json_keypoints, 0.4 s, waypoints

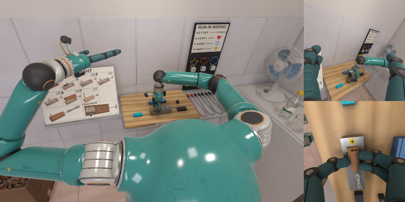R 539 -64 50, 0 0 -100, 100 -4 0, 13, tips 0 -15 129, 12 14 131, -12 15 130. L 389 220 487, 76 -65 -7, -61 -74 29, 126, tips 0 75 145, 12 -74 147, -12 -74 147. Base. Camera -226 194 731, 76 -22 -61, -24 -97 5
{"right": {"points": [538.7, -64.4, 170.1, 522.6, -63.6, 50.0, 555.4, -64.9, 50.1], "thumb": [0.0, -15.5, 129.2], "index": [11.5, 14.3, 130.6], "middle": [-11.5, 14.7, 130.3]}, "left": {"points": [298.6, 298.1, 495.2, 345.1, 166.2, 508.0, 433.7, 274.2, 465.2], "thumb": [0.0, 75.2, 145.4], "index": [11.5, -74.1, 146.5], "middle": [-11.5, -74.1, 146.5]}, "base": [0.0, 0.0, 0.000]}

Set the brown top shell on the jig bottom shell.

{"right": {"points": [538.7, -63.8, 171.2, 520.9, -63.5, 51.1, 557.2, -64.8, 51.2], "thumb": [0.0, -17.2, 129.1], "index": [11.5, 16.1, 130.4], "middle": [-11.5, 16.5, 130.0]}, "left": {"points": [298.6, 298.3, 495.3, 345.2, 166.4, 508.2, 433.7, 274.4, 465.3]}, "base": [-0.1, 0.1, 0.000]}
